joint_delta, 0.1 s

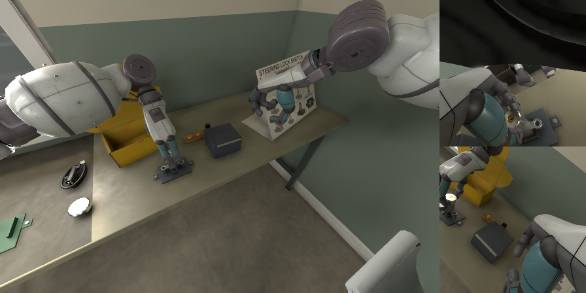R joints 142 93 -92 139 80 -68 35, 542 -348 201, 0 0 -100, 97 25 0, 13, tips 24 35 133, 26 82 135, 9 54 92. L joints 120 21 -85 88 122 -99 -100, 643 -45 91, -1 -3 -100, 99 17 -2, 30, tips 21 -33 153, 33 -83 155, 9 -83 154. Torso joints 283. Base. Camera 250 -37 484, 63 -32 -71, -46 -89 0

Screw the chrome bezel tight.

R500499500501500500501500t500499500i500500500m500500500 L529467458481501440383485t500487497i499506499m499507498 B500500500
